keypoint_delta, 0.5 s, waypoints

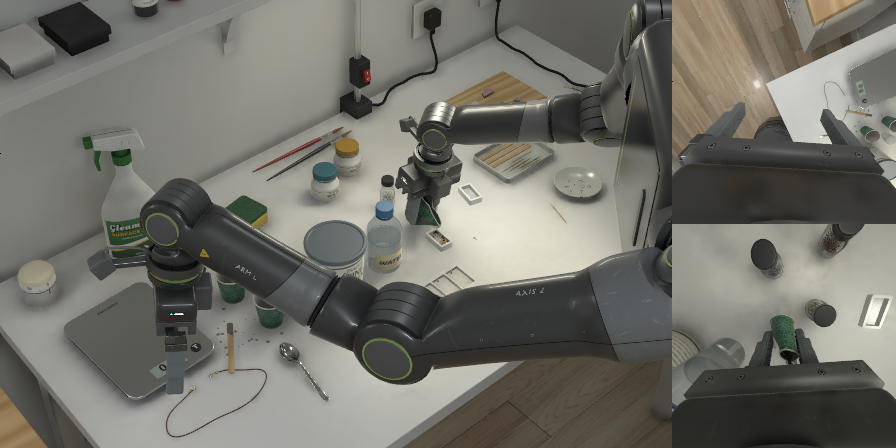R 131 1345 1541, -11 99 8, 83 5 55, 32. L -225 1048 942, -13 98 -13, -18 10 98, 110. Camera 1386, -1 66 75, 100 2 0

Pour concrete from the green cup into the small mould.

R500499500504501503497500498 L500500500
